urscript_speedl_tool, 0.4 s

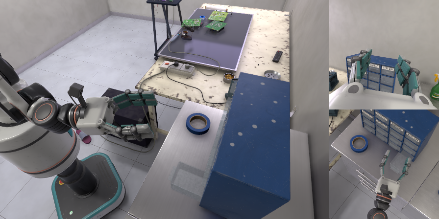R -55 319 274, 98 -14 -11, -8 15 -98, 77. Camera 704, -3 74 67, 100 4 0

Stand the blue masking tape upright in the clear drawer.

speedl(in_tool([-0.126, -0.129, 0.120, -0.32, -0.21, 0.02]), a=5)
rq_move(128)
